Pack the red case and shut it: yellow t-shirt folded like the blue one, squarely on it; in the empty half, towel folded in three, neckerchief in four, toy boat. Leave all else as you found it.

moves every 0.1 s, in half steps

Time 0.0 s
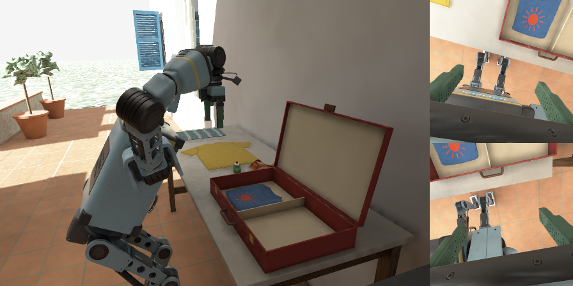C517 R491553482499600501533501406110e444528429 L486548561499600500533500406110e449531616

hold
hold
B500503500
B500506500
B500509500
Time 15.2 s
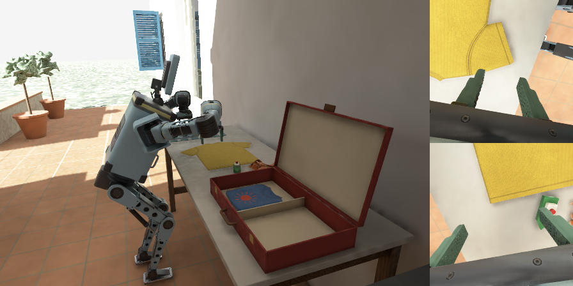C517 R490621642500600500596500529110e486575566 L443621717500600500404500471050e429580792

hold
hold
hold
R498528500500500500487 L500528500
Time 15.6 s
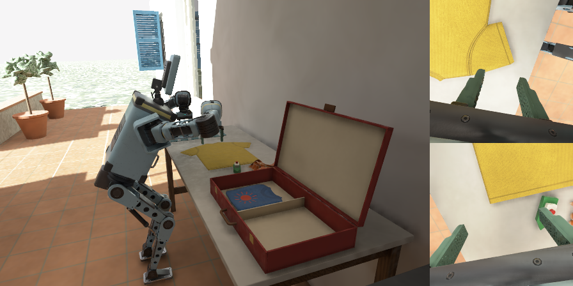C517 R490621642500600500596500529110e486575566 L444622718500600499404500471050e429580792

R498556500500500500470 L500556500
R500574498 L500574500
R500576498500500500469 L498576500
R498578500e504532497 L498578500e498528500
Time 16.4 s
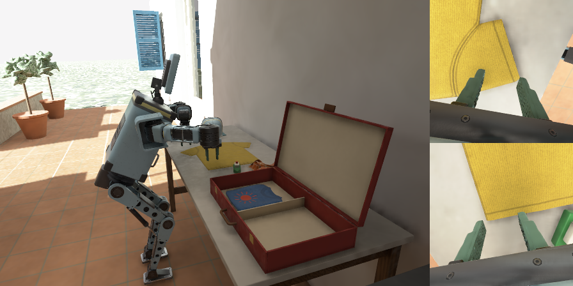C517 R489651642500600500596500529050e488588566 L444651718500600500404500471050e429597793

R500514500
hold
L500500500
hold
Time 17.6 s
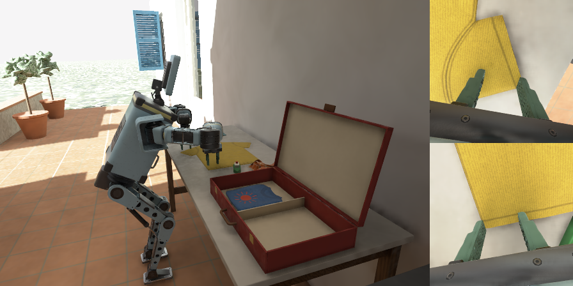C517 R490657642500600500596500529050e488592566 L443657719500600500404500471050e428602794

R500512500 L500510500
R500512500 L500512500
R500510500 L500512502
R500510500 L500512502
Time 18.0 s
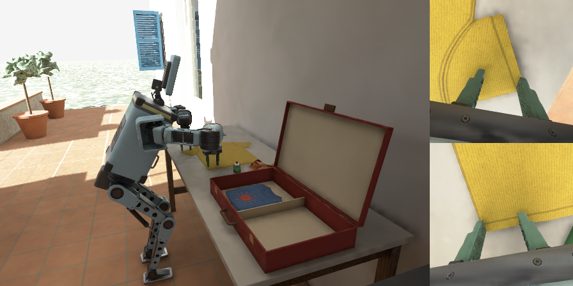C517 R490659642500600500596500529050e488593566 L443659719500600500404499471050e428603794

R500512500 L500512502
R500512498 L500512500
R500512500 L500510500
L500506500
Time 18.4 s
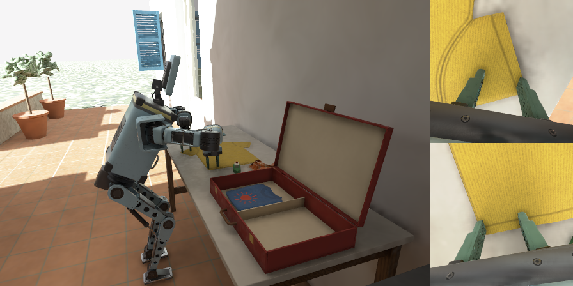C517 R490662642500600500596500529050e488594566 L444662719500600500404500471050e428605794

R500502500
hold
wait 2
R500502500 L500502500
R500504500 L500504500
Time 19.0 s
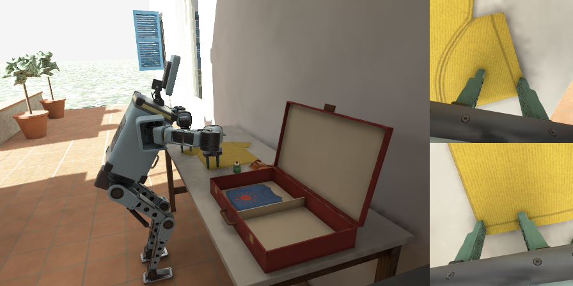C517 R490662642500600500596500529050e488595566 L444662719500600500404500471050e427605794

R500506500 L498506500
R500506500 L498506500
R500506500 L500506500
R500506500
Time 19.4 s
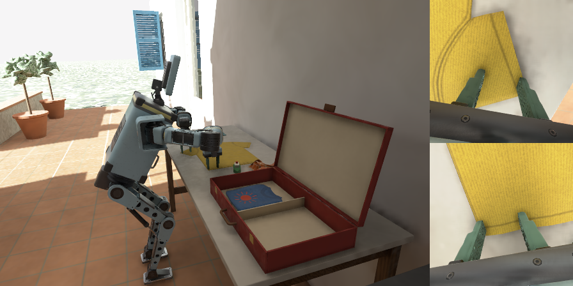C517 R490663642500600500596500529050e488595566 L443663719500600500404500471050e427606794

L500506500
hold
hold
R500506500
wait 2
R502506500500500500493 L500504500502500500494
L502504500
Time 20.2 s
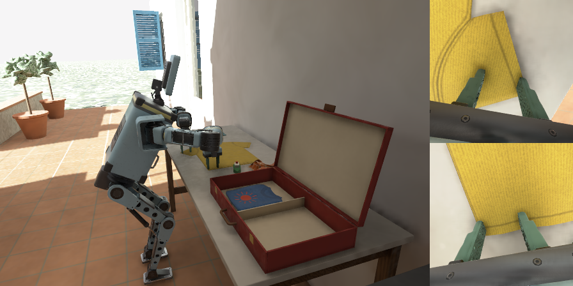C517 R490663642500600500596500529046e488595566 L443663719500600500404500471045e427606794

R504506501500500500493 L504504501500500500494
R506506501 L507506503
R506506501500500500495 L507506503500500498495
R506506501 L509504503
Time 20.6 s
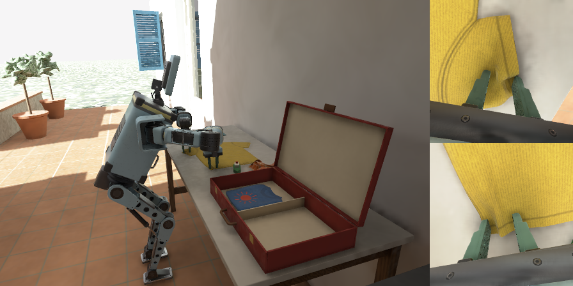C517 R490663643500600500596500529034e488595567 L444663719500600500404500471034e427606794

R506506501500500500495 L507504503500500500495
R506506501 L509506503
R506506501500500500495 L507506503502500500494
R506506501 L507504503
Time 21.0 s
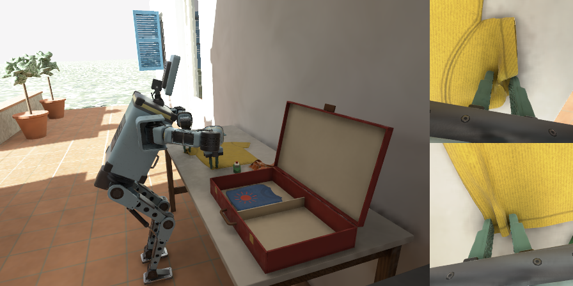C517 R491663643500600500596500529024e488595567 L445663719500600500404500472024e427606794

R506506501500500500494 L507504503500498500495
R506506501 L509506503
R506506501500500500495 L506504501500500500494
R506506501 L506504501
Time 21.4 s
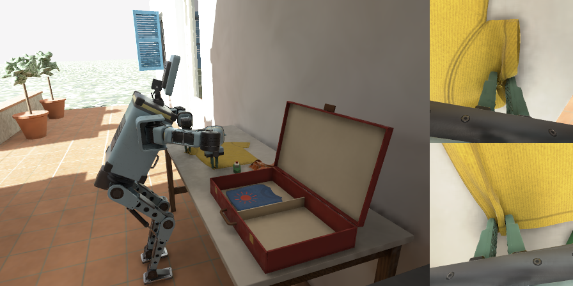C517 R492663643500600500596500529014e489595567 L446663720500600500404499471014e427606794

R506506501500500500496 L507506503500500500496
R506506501 L507504503
R506506501500500500496 L507504503500500498496
R506506501 L509506503
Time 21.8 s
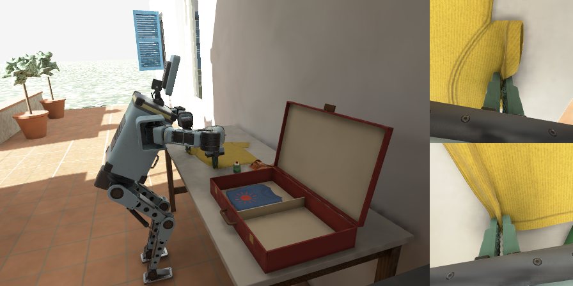C517 R493663644500600501596499529005e489595567 L447663720500600500404500471005e427606794

R506506499
R506506501 L506504501
R506506501 L509504503
hold
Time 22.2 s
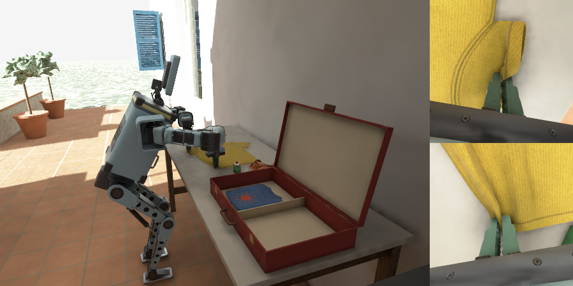C517 R494663644500600501596499529005e489595568 L448663720500600500404500471005e427606794

hold
L502506500
hold
hold
R502504500499500504500 L502496502500500502500
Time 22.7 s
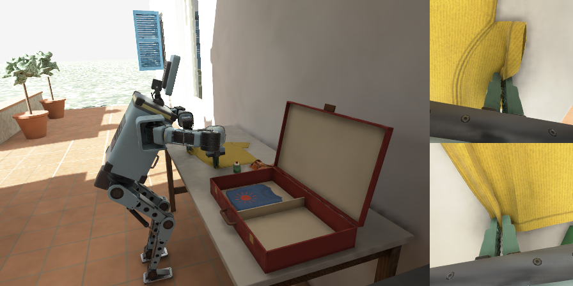C517 R494663644500600501596499529005e489595568 L448663720500600500404500471005e427606794

R502500500497500507500 L502484502499500504500
R504496499497500507500 L506476501499500506500
R502492500497500507500 L506472501499500506500
R502488500499500506500 L508470501499500506500
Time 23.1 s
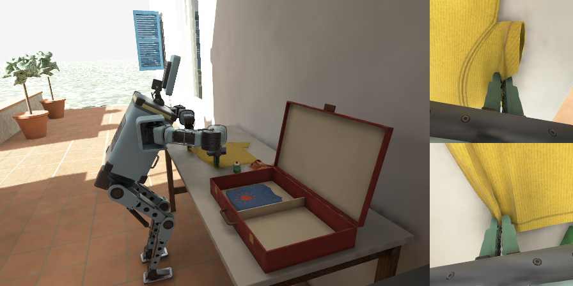C517 R495662644495600499595505529005e490595569 L449658721496600499404496471005e428603794

R504488499499502506500 L513468504499500506500
R504488501497502507500 L515468506497500507500
R504488501497500509500 L519468505497500507500
R507486503497500509500 L523468506499500506500
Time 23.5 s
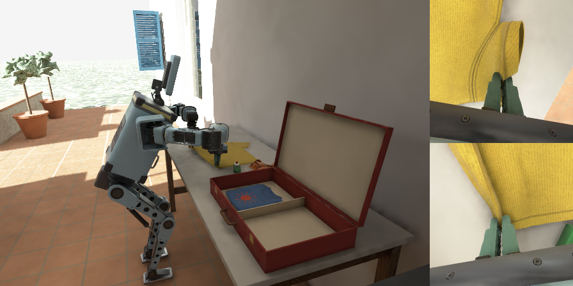C517 R496659644489599497595511529005e490594570 L453651722491600497405491472005e428600794

R508486501497500509500 L528468508499500508500e509476492
R509488503498500511500 L532468511497500509500
R509488503498500511500 L538470512497500509500
R509490503496500511500 L540474512497500509500
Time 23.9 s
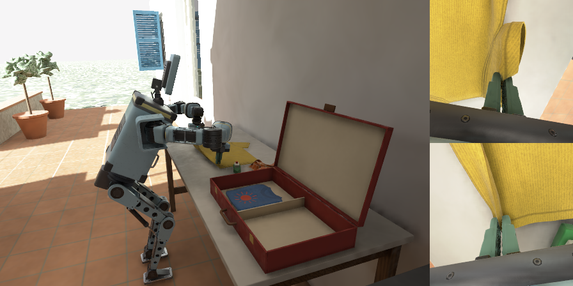C517 R498656645482598495594519528005e491593572 L460644724484599495405484472005e430596793

R511488502497500509500 L544474511497500509500
R512490502497500509500 L547478515499500508500
R512492502496500511500 L551482516499500508500
R513494504496500511500 L553486516497500509500
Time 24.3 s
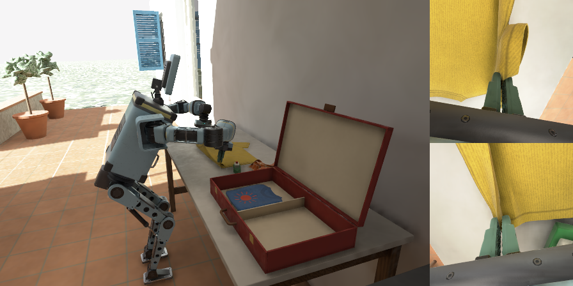C517 R500654645475596493592526528005e492592575 L471640727478597494407477472005e434594790

R513496504498500511500 L553492516497498509500
R515496504498500511500 L553496516497498509500
R512498502496500511500 L555500515497500509500e526494474
R513500504496500511500 L553506518497500509500
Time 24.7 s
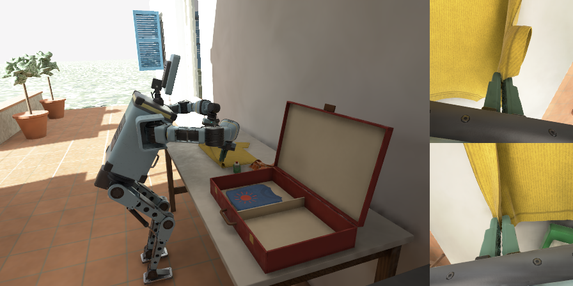C517 R503653646467594490590534527005e494593579 L482639730471595491409470472005e439594785

R512502502498500511500 L551510516499500508500
R513504504498500511500 L549516514499500508500
R511506502495500509500 L545518513499500508500e525496468
R509508503495500509500 L541522514497500507500e524490470
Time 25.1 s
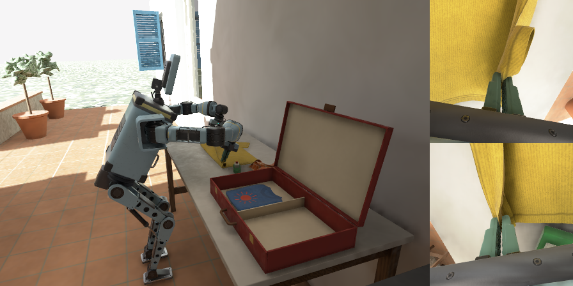C517 R506654647460591488587542526005e495594583 L492642734465593490411463473004e445594778

R508508501497500509500 L538522512497500507500e523496468
R508508501497500509500 L534526511499500506500
R509508503497500509500 L530528507499500506500
R506510501497500509500 L526530508499500506500
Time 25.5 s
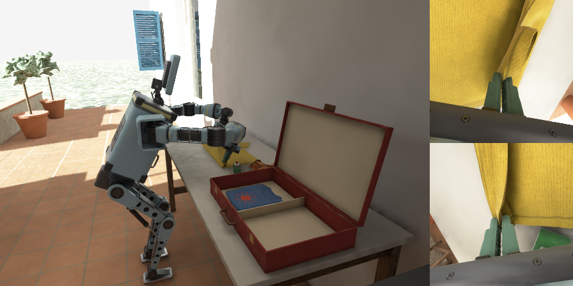C517 R507656647454588487584548525005e496596587 L500648736460591488413458474004e449595771

R504512501497500509500 L521530507499500506500
R504512499497500509500 L515530506499500506500
R504510499497500509500 L513530504499500506500
R502510502497500507500 L511530504499500506500
